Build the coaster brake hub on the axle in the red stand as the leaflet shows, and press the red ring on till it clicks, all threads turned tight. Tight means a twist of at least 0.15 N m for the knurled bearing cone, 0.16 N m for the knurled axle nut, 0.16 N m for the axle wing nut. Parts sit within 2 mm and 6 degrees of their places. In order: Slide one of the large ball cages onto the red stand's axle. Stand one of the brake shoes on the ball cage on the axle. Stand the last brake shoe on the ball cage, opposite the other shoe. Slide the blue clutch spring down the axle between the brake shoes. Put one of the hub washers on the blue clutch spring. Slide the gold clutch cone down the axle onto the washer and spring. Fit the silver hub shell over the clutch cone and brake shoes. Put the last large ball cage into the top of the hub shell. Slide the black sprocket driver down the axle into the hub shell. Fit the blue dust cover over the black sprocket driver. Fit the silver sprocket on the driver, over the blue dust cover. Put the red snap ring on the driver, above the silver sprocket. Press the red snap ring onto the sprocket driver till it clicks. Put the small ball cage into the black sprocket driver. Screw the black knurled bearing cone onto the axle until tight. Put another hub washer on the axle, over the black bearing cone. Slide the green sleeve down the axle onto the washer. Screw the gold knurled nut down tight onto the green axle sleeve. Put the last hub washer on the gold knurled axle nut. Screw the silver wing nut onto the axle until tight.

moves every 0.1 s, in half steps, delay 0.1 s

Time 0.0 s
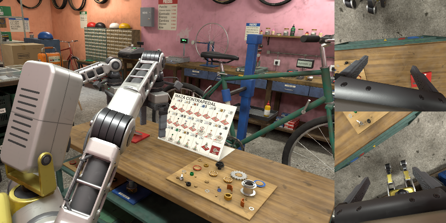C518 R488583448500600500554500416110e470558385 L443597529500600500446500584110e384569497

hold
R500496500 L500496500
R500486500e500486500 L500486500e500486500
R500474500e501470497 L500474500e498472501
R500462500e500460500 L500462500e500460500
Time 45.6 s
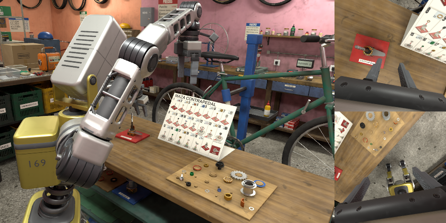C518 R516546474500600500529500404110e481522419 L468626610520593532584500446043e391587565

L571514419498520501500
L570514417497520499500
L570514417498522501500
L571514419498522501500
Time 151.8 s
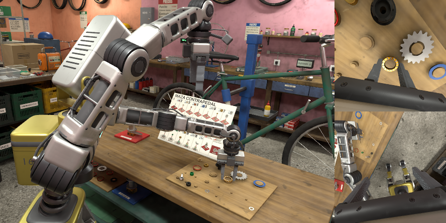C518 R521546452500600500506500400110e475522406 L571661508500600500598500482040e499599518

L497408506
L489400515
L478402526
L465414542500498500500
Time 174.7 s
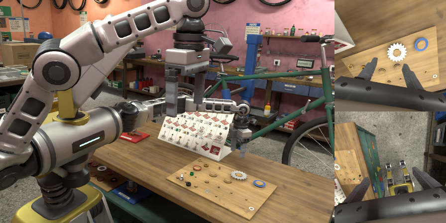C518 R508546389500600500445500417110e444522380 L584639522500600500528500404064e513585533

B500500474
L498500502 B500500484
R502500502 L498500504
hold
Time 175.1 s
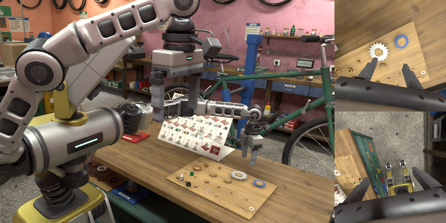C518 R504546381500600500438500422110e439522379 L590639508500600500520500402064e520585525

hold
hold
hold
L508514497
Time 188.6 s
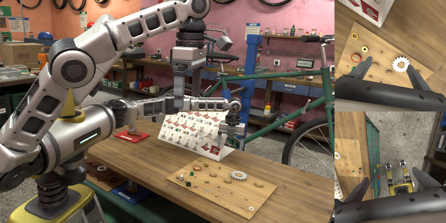C518 R512546406500600500460500408110e449522387 L576639534500600500593500464089e504587539

L507514488
L514528473
L523544460
L529554451
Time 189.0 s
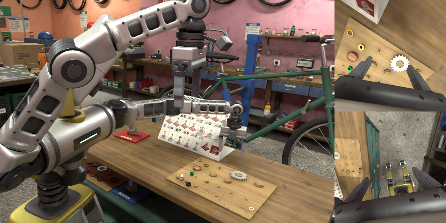C518 R512546406500600500460500408110e449522387 L578643531500600500593500464089e505588537

L530558449
L527554455
L520544465
L513530475
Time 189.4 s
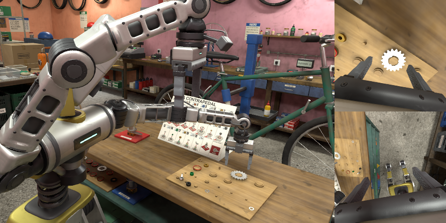C518 R512546406500600500460500408110e449522387 L584655520500600500593500464089e512593528

L507516488
hold
hold
hold
hold
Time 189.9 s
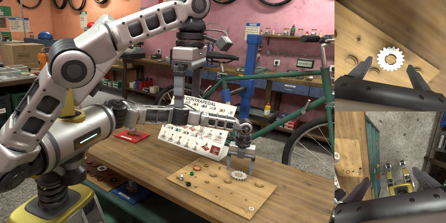C518 R512546406500600500460500408110e449522387 L585658518500600500593500464089e514595525

L503514503500498500500
L504526506
L503526503
L500518500
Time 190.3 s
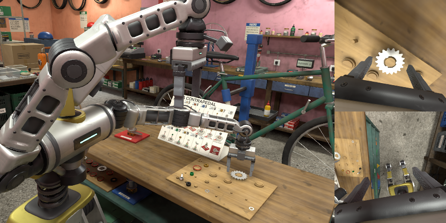C518 R512546406500600500460500408110e449522387 L586661519500600500594500465089e514596523

L500510500
L500506500
L500504500
hold
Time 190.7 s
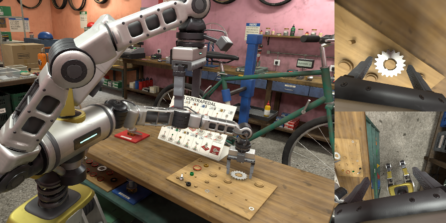C518 R512546406500600500460500408110e449522387 L585664519500600500594500465089e514597522

hold
L500500500500500500460
L500500500500500500460
L500500500500500500460
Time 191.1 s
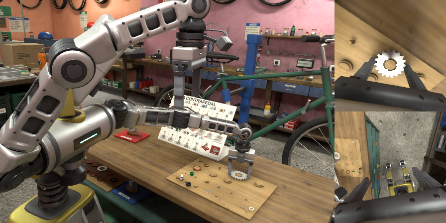C518 R512546406500600500460500408110e449522387 L585664519500600500594500465075e514597522

L500500500500500500490
L500500500500500500490
L500500500500500500490
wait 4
L500476500
L500450500
L499422504
L495406507
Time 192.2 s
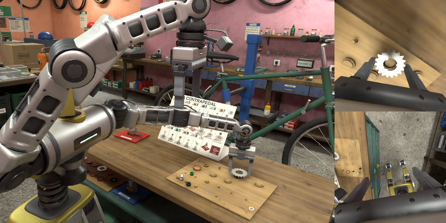C518 R512546406500600500460500408110e449522387 L585659519500600500594500465075e514595524

L489398517500504500500
L482402532500508500500
L470414551500512500500
L463428565500516500500
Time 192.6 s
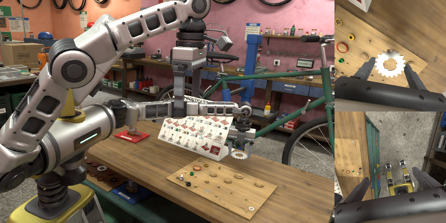C518 R512546406500600500460500408110e449522387 L583635524500600500592500461075e510586532

L456446580500518500500
L451464586499520502500
L449480592499522502500
L448490594500522500500
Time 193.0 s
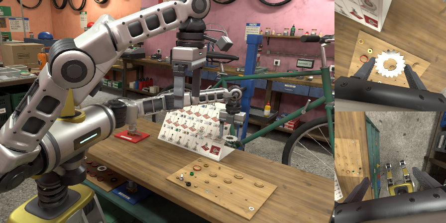C518 R512546406500600500460500408110e449522387 L574625539500600500587500450075e503583540

L446496595500522500500
L446496593500522500500
L450494590500520500500
L454496585500520500500
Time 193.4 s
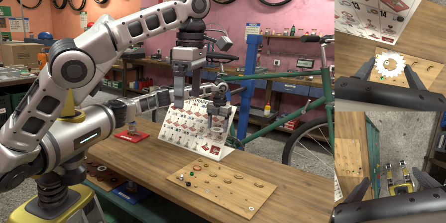C518 R512546406500600500460500408110e449522387 L561623562500600500576500435075e490582550

L462498567502516501500
L474498546502510501500
L487498523500506500500
L496500505500502500500
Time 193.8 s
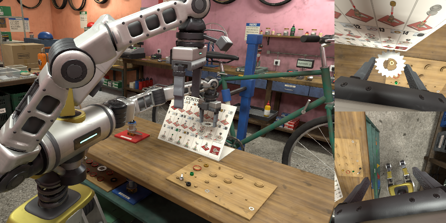C518 R512546406500600500460500408110e449522387 L554623575500600500569500427075e487582552

hold
hold
B500500501
L500498500 B500500507
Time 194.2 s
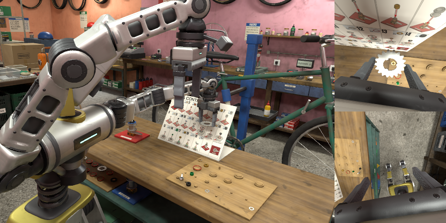C518 R512546406500600500460500408110e449522387 L553623575500600500568500427075e487582552

B500500518
B500500532
L499500504 B500500544
R501500503 B500500555
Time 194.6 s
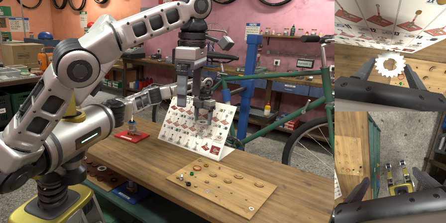C518 R513546411500600500464500407110e452522389 L546623582500600500572500431075e481582555

L497500501 B500500563
R499500502 L497500501 B500500569
B500500573
B500500575
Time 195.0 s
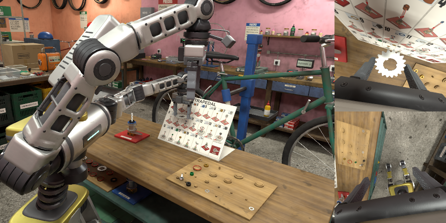C518 R517546430500600500482500402110e461522396 L518623604500600500584500445075e458582565

B500500574
R500500500 B500500570
B500500565
B500500557
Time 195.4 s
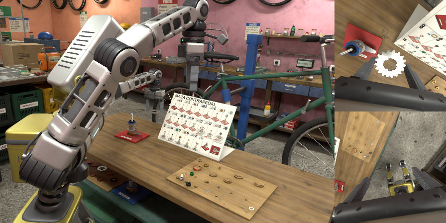C518 R517546452500600500505500400110e470522407 L479623622500600500594500465075e429582571

B500500547
B500500535
L504500499 B500500523
R501500497 B500500510
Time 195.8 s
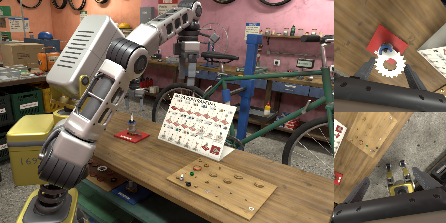C518 R514546467500600500519500402110e474522416 L451623629500600500598500480075e410582572

R502500496 L504498499
hold
hold
hold
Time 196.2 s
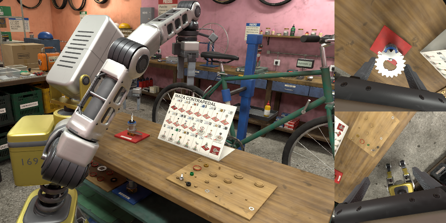C518 R514546468500600500521500402110e475522416 L449623630500600500598500481075e408582572

L500516500
L502532499
L503548501500502500500
L501556502
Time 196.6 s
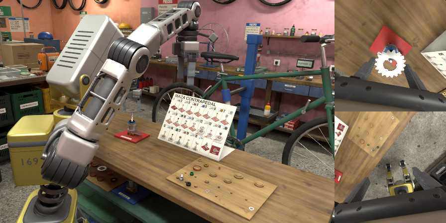C518 R514546468500600500521500402110e475522416 L449626630500600500598500481075e408582572

L500554500
L500542500
L500528500
L500516500
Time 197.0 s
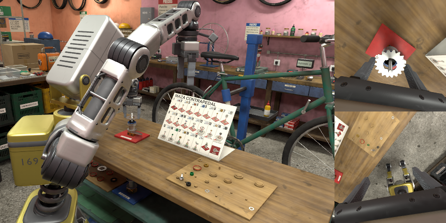C518 R514546468500600500521500402110e475522416 L449638630500600500598500480075e407583571

L500508500
hold
hold
hold
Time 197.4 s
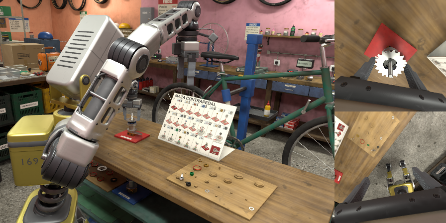C518 R514546468500600500521500402110e475522416 L449640630500600500598500480075e407583571

L500500500
L500506500
L500510500
L500512500
L500512500
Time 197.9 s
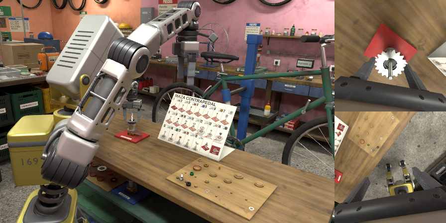C518 R514546468500600500521500402110e475522416 L449642630500600500598500480075e407583571

L500510500
L500506500
hold
hold
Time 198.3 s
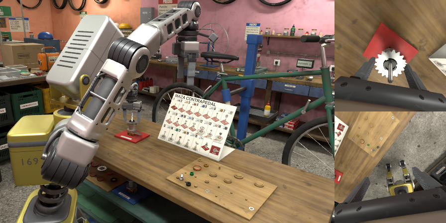C518 R514546468500600500521500402110e475522416 L449643630500600500598500480075e407583572

L500500500500500500515
hold
hold
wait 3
L500480500
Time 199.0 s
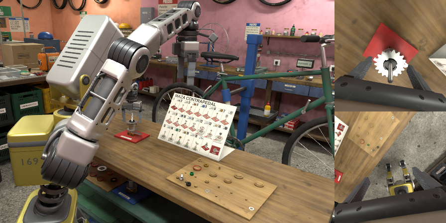C518 R514546468500600500521500402110e475522416 L449643630500600500598500480090e407583572

L502456499
L506430494
L513420484500498500464
L534440461
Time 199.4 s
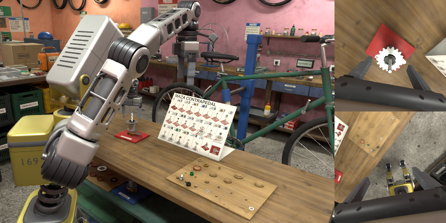C518 R514546468500600500521500402110e475522416 L450634630500600500598500480090e407582571

L555470439500496500500
L566498429498494501500
L568514426498494501500
L568522426500494500500
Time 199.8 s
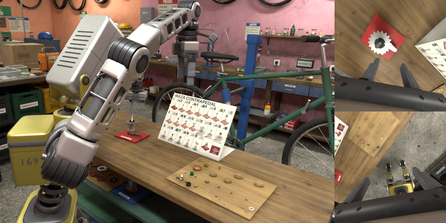C518 R514546468500600500521500402110e475522416 L460626618500600500599500484054e406582571

L568522426500494500500
L568522426498494501500
L568522426499494498500
L568522426499494498500
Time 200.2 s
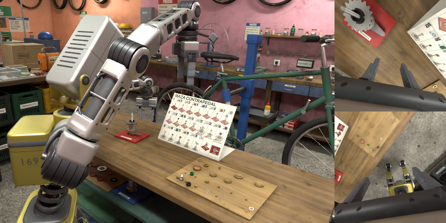C518 R514546468500600500521500402110e475522416 L475631602499600500599501488054e410583572

L568520426500494500500
L568520426500494500500e547508502
L568520426499494498500
L568518426499494498500
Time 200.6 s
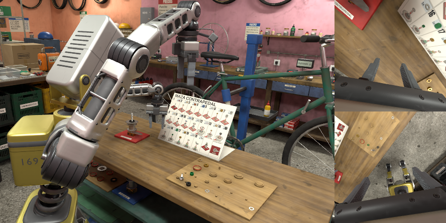C518 R514546468500600500521500402110e475522416 L490636586499600500600501493054e419586572

L567522427500494500500
L567522427500494500500
L567522427500494500500
L568520426500494500500
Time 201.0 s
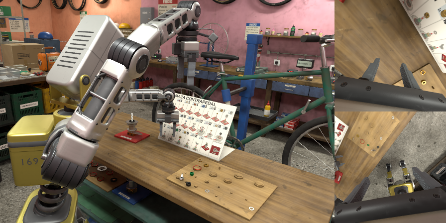C518 R514546468500600500521500402110e475522416 L504640569500600500600500497054e432589570

L568520426500494500500
L567522427500494500500
L567522427499494498500
L567524427499494498500
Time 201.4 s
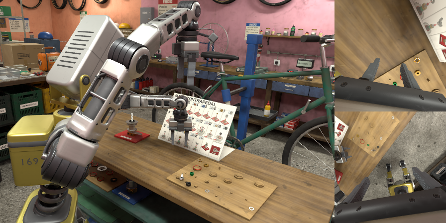C518 R514546468500600500521500402110e475522416 L519645553499600500600501502054e448592565

L564530431500496500500e568512454
L557538438500496500500e561510454
L549540448
L537538461
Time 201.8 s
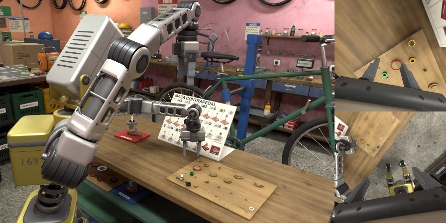C518 R514546468500600500521500402110e475522416 L533651538499600500600501506054e463595555

L522530476
L511516488
hold
L500500500
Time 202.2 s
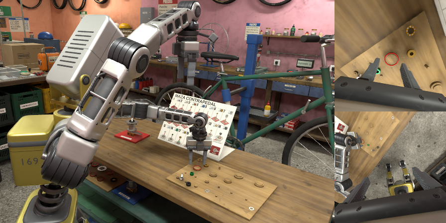C518 R514546468500600500521500402110e475522416 L539658532499600500600501506054e469598549

hold
L500502500
L501508502
L502516503
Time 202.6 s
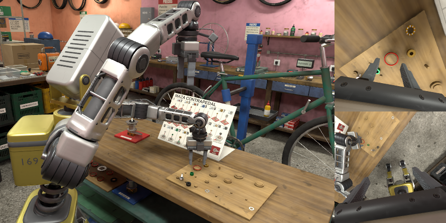C518 R514546468500600500521500402110e475522416 L539658532500600500600500506054e469598549

L502518506
L502516506
L501512502
L500510500
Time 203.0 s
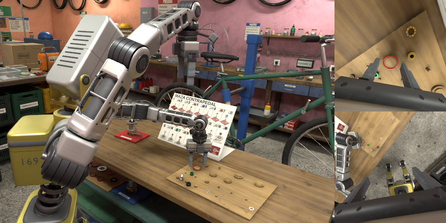C518 R514546468500600500521500402110e475522416 L539662533500600500600500506054e469600549

L500508500
L500508500
hold
hold
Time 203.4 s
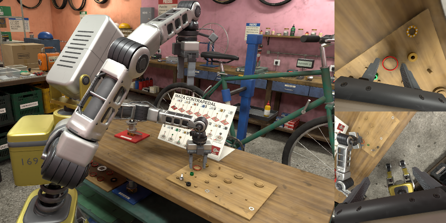C518 R514546468500600500521500402110e475522416 L539663533500600500600500506054e469600548

L500500500500500500460
L500500500500500500460
L500500500500500500460
L500500500500500500490
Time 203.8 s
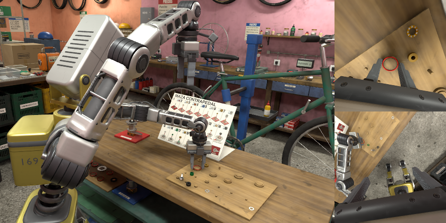C518 R514546468500600500521500402110e475522416 L539663533500600500600500506041e469600548

L500500500500500500490
L500500500500500500490
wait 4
L500478500
L500452500
L499424503
